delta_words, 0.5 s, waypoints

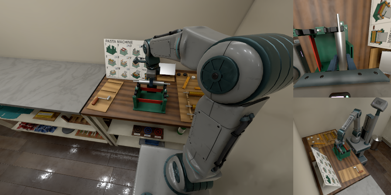R 31 403 477, 2 99 10, 13 -11 99, 27. Base. Camera 537, 0 75 66, 100 0 0

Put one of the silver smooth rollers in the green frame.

R right 2 down 12 tipaway 0 close 27 B500500500
